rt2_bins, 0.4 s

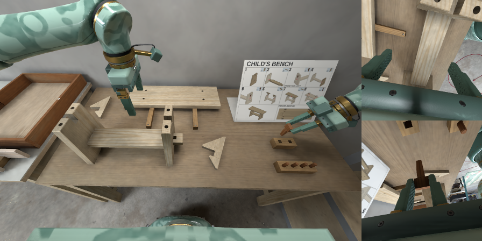R 448 -425 916, 0 62 -79, -100 2 1, 27. L 474 145 1035, 0 0 -100, -100 1 0, 105. Base. Head 0 52. Camera 156 0 1328, 61 0 -79, 0 -100 0

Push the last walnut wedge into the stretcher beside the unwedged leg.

0 125 200 145 128 128 128 255 128 128 128 128 128 128 12 128 128 128 128 128
